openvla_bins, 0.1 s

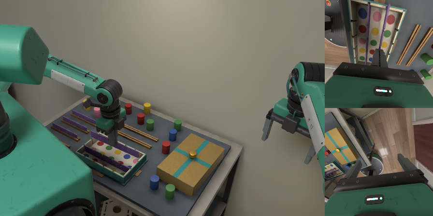R 327 102 823, -5 82 58, 72 43 -55, 110. L -178 122 1137, -2 83 56, 52 -47 71, 2. Base. Camera 858, 5 -81 -58

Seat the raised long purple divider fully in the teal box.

128 128 128 128 128 128 255 128 129 129 128 128 127 0 128 128 128
